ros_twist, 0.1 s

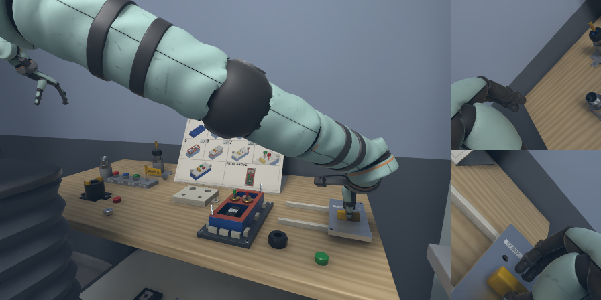R 478 -630 51, 19 1 -98, 98 1 19, 22, tips 13 23 104, 18 58 105, 3 58 105. L 429 360 328, 0 0 -100, -100 0 0, 81, tips 13 10 103, 18 -89 104, 3 -90 105. Base. Camera -129 -592 321, 89 41 -21, 41 -91 -3

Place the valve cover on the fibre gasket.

right_twist: {linear: {x: -0.002, y: 0.008, z: -0.045}, angular: {x: 0.00, y: 0.00, z: 0.00}}
right_gripper: {position: 0.020}
right_thumb: {thumb_x: 0.000, thumb_y: 0.029, thumb_z: -0.008}
right_index: {index_x: 0.000, index_y: -0.017, index_z: -0.015}
right_middle: {middle_x: 0.000, middle_y: 0.000, middle_z: 0.000}
left_twist: {linear: {x: 0.000, y: 0.000, z: 0.000}, angular: {x: 0.00, y: 0.00, z: 0.00}}
left_gripper: {position: 0.081}
left_thumb: {thumb_x: 0.000, thumb_y: 0.000, thumb_z: 0.000}
left_index: {index_x: 0.000, index_y: 0.000, index_z: 0.000}
left_middle: {middle_x: 0.000, middle_y: 0.000, middle_z: 0.000}
cmd_vel: {linear: {x: 0.000, y: 0.000}, angular: {z: 0.00}}
